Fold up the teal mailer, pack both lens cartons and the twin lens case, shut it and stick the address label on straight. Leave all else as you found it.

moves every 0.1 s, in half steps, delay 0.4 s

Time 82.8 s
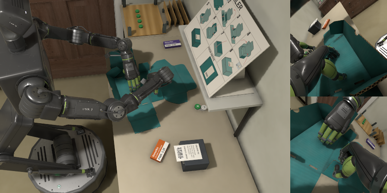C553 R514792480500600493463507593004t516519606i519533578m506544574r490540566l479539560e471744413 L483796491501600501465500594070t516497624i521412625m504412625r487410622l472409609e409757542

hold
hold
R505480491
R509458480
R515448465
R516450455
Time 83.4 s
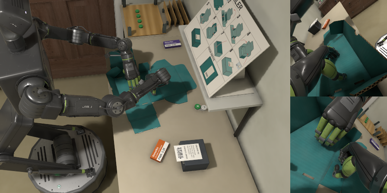C553 R512798483500600493463507593004t516519606i519533578m506544574r490540566l479539560e469745417 L483796491501600501465500594070t516497624i521412625m504412625r487410622l472409609e409757542

R521456448e516488455
R521464442
R515482422
R506502405
R496514397500496500500
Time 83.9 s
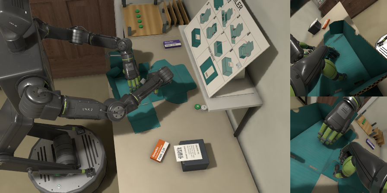C553 R515787475501600493463507593004t516519606i519533578m506544574r490540566l479539560e472744407 L483796491501600501465500594070t516497624i521412625m504412625r487410622l472409609e409757542

R487520400500492500500
R478524401499490502500
R473526401499488502500
R473528408499486502500
R474530419499488502500
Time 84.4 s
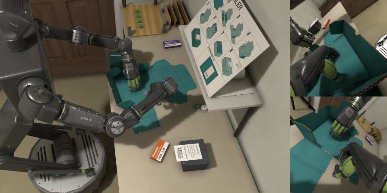C553 R517785451502600493462507592004t516519606i519533578m506544574r490540566l479539560e471749387 L483796491501600501465500594070t516497624i521412625m504412625r487410622l472409609e409757542

R478532441499492502500
R483532464
R486528485
R491524495
R497514501
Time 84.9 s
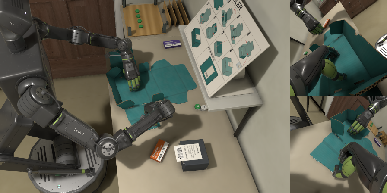C553 R510793426502600493452507587004t516519606i519533578m506544574r490540566l479539560e463753369 L483796491501600501465500594070t516497624i521412625m504412625r487410622l472409609e409757542

R499504502
hold
hold
R502500501
R501504498
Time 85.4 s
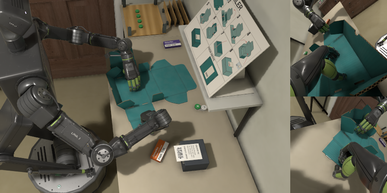C553 R507799423501600493451506587004t516519606i519533578m506544574r490540566l479539560e460755367 L483796491501600501465500593070t516497624i521412625m504413625r487410622l472409609e409757542

R501506498
R501506498
R500504500
R499502502
R499502502
R501504503
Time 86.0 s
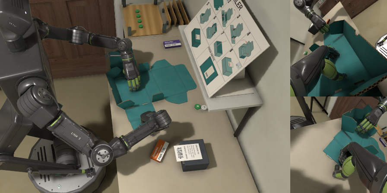C553 R507800422501600493451506587004t516519606i519533578m506544574r490540566l479539560e460755367 L483796491501600501465500593070t516497624i521412625m504413625r487410622l472409609e409757542

R501504503
R501500503
hold
hold
hold
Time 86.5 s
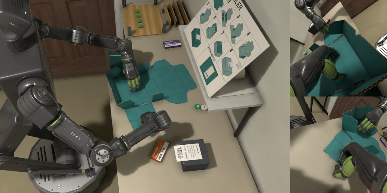C553 R507801422501600493451507587004t516519606i519533578m506544574r490540566l479539560e460756367 L483796491501600501465500593070t516497624i521412625m504413625r487410622l472409609e409757542

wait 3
R499500508
R497500514
R495500515
R496498511
R500496506
R501492504t500501500
R501488504
R501488504
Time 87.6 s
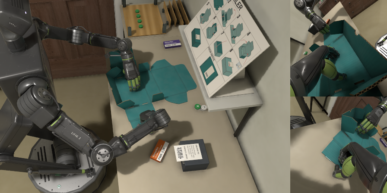C553 R506801424501600493451507587005t516518606i519533578m506544574r490540566l479539560e460756368 L483796491501600501465500594070t516497624i521412625m504413625r487410622l472409609e409757542

R501492504
hold
hold
R501496496
R504498489
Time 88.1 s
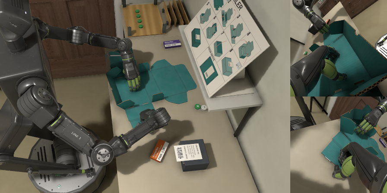C553 R506799424501600493451507587005t517518607i519533578m506544574r490540566l479539560e460756368 L483796491501600501465500593070t516498624i521412625m504413625r487410622l472409609e409757542

R503508491
R501516498
R501514504
R499506508
R499500510
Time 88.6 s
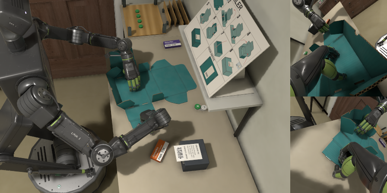C553 R507799423501600493451507587004t516519607i519533578m506544574r490540566l479539560e460755367 L483796491501600501465500593070t516497624i521412625m504413625r487410622l472409609e409757542

R499498510
R499484508
R499466510
R497446514
R495434521
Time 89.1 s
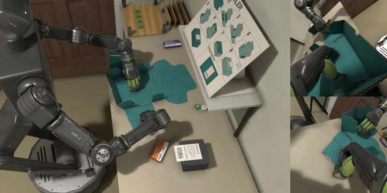C553 R506801424501600493451507587004t516519607i519533578m506544574r490540566l479539560e460756368 L483796491501600501465500593070t516497624i521412625m504413625r487410622l472409609e409757542

R490422535
R485418548
R481422561
R478432573e529478533
R473446582e528474535
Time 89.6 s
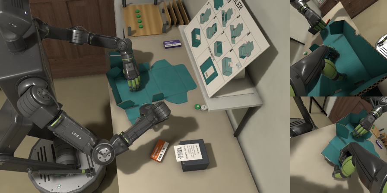C553 R505786428501600493451507587005t517518607i519533578m506544574r490540566l479539560e463753368 L483796491501600501465500593070t516498624i521412625m504413625r487410622l472409609e409757542

R472460586
R470478591
R469492595
R469502593
R473508584501500498500
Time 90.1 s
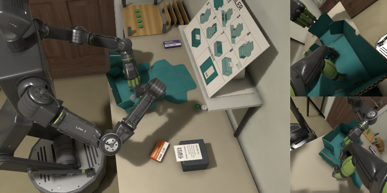C553 R498770447501600493451507587005t517518607i519533578m506544574r490540566l479539560e470748378 L483796491501600501465500593070t516497624i521412625m504413625r487410622l472409609e409756542

R483508549
hold
R502500501
hold
R504498495
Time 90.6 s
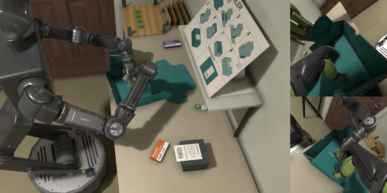C553 R491770468502600493451507587004t516519607i519533578m506544574r490540566l479539560e471749393 L483796491501600501465500594070t516497624i521411625m504412625r487410622l472409609e409756542

R514490467
R525482437
R529484417
R530488415
R527486431
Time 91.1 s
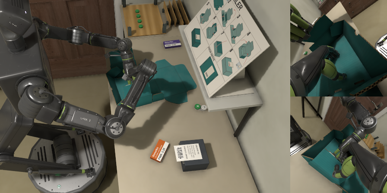C553 R492769465502600493451507587004t516519606i519533578m506544574r490540566l479539560e471748391 L483796491501600501465500594070t516497624i521411625m504412625r487410622l472409609e409756542

R523480453e506476464
R536478487501506498500e517464483
R556478516503514497500
R566478530504518495500
R565478532504516495500
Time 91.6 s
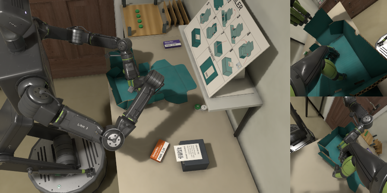C553 R500764446502600494452507587004t516519606i519533578m506544574r490540566l479539560e471745377 L483796491501600501464500593070t516497624i521412625m504412625r487410622l472409609e409756542

R556482526502514494500
R546486520502512494500
R525492513501508496500
R509496505
hold
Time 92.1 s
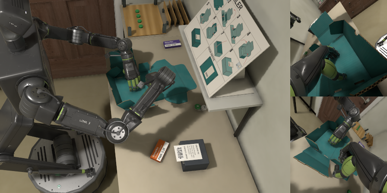C553 R515759452505600496464505593004t516519606i519533578m506544574r490540566l479539560e476737384 L483796491501600501465500594070t516497624i521412625m504412625r487410622l472409609e409757542

hold
Ri500500501
Rt501499503i500501513m500500504
Rt501491513i501515537m499503521r500498512l501499504
Rt502479517i502547546m498525542r498509538l501500525
Rt499473513i501566532m498548544r497539554l497524545
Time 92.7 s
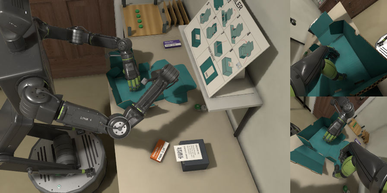C553 R519758453506600497467505594004t516519607i519532579m506544574r490540566l479539560e477735386 L483796491501600501465500594070t516497624i521412625m504412625r487410622l472409609e409757542

Rt500478504i500551511m499558529r496565541l492558540
Rt497488499i500528498m500534511r498550519l492563517
Ri500513497m500519501r501527501l496539498
Rm500508499r501513498l500516493
Rm500506499r501509498l500507497
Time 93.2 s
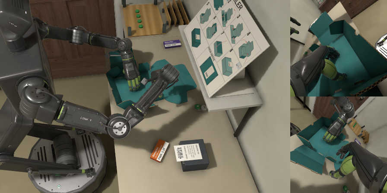C553 R519758453506600497467505594082t517492624i521593628m504586625r487573622l476561607e477735386 L483796491501600501465500594070t516497624i521412625m504412625r487410622l472409609e409757542

Rl499507496
hold
Rl500501499
hold
hold
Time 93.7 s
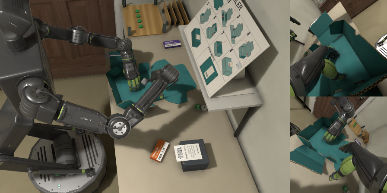C553 R519758453506600497467505594096t515488623i521604625m504606625r488607622l472604602e477735386 L483796491501600501465500594070t516497624i521412625m504412625r487410622l472409609e409757542

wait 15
R510516520499500497500
R518536538
R522550552498500495500
R524558553498500493500
R518568540498498495500
R511576523
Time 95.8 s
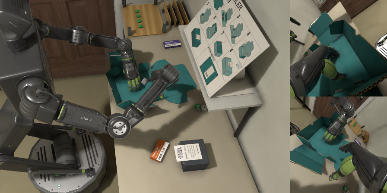C553 R520760456507600496467506594096t515488623i521604625m504606625r488607621l472604602e477736390 L483796491501600501465500594070t516497624i521412625m504413625r487410622l472409609e409757542

R505570510
R501558503
R500542500
R500530500
R500516500
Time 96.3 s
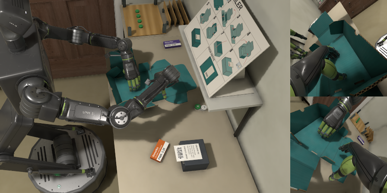C553 R525778466510599494467509594096t515488623i521604625m504606625r488607621l472604602e476739400 L483796491501600501465500594070t516497624i521412625m504412625r487410622l472409609e409757542

hold
hold
hold
hold
hold
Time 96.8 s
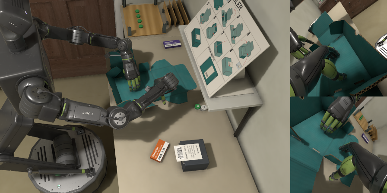C553 R525787466511599495467509594096t515488623i521604625m504606625r488607621l472604602e474742400 L483796491501600501465500594070t516497624i521412625m504412625r487410622l472409609e409757542

Rt503516502i501503499
Rt504525503i501493502
Rt505535503i502484504
Rt503530501i503484504
Rt503526499i503483503
Rt502521497i501483501
Ri499484500
Rt501508498i498484499
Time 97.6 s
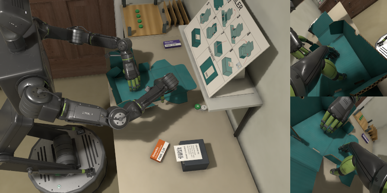C553 R525787466511599495467509594069t519516626i523594627m504606625r488607621l472604602e474742400 L483796491501600501465500594070t516497624i521412625m504412625r487410622l472409609e409757542

Ri498484498
Ri498484497
Ri498484496
Ri499487496
Rt499502499i499486495
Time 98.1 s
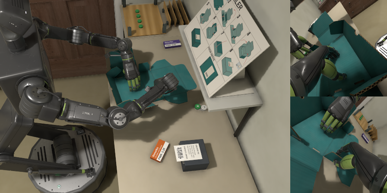C553 R525787466511599495467509594030t522542624i523567628m504606625r488607621l472604602e474742400 L483796491501600501465500594070t516497624i521412625m504412625r487410622l472409609e409757542

Rt498505497i499485494
Rt497506497i498485493
Rt496509496
Rt496514494
Rt496519492
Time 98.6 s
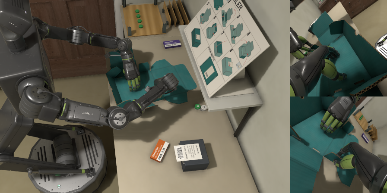C553 R525787466511599495467509594025t521539624i522553625m504606625r488607621l472604602e474742400 L483796491501600501465500594070t516497624i521412625m504412625r487410622l472409609e409757542

R502498501
hold
hold
hold
R497494501
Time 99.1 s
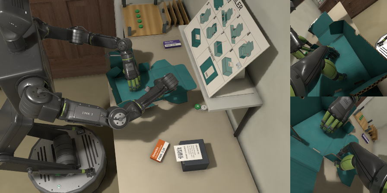C553 R525787466511599495467509594025t519539623i521552625m504606625r488607621l472604602e474742400 L483796491501600501465500594070t516497624i521412625m504412625r487410622l472409609e409757542

R491488501
R482482498
R472480494
R464480494500500500500
R460484494
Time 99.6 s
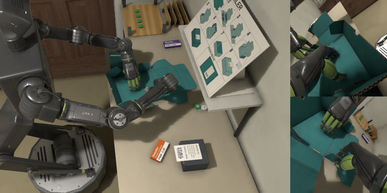C553 R524787466511599495467509594024t519540623i521553625m504606625r488607621l472604602e474743399 L483796491501600501465500594070t516497624i521412625m504412625r487410622l472409609e409757542

R457490491499500496500
R453498490498500493500
R452506487497500490500t502509498e486518457
R453514488497500490500t505514496
R457522489497500490500t508521493
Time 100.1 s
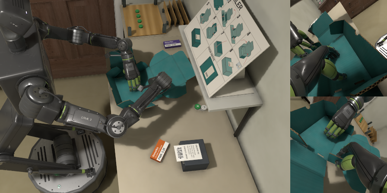C553 R514783464515599495468510594024t513540623i521553625m504606625r488607621l472604602e472747390 L483796491500600501465500594070t517497624i522412625m505413625r487410622l472409609e409757542

R463528491496498492500t509525491
R468530493497498497500t509526490
R477530494498500499500
R482528496
R486524497497500501500
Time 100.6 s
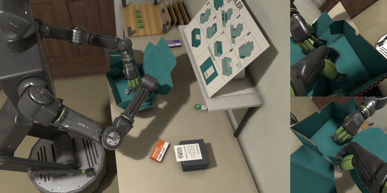C553 R505787460524597493470515594024t516541624i521554625m504606625r488607621l472604602e467752380 L483796491501600501465500594070t516497624i521412625m504412625r487410622l472409609e409757542

R489522500487502500500t500500499
R490522503482502498500t499497499
R493520502485502499500t498495500
Rt499502498
Rt500512497
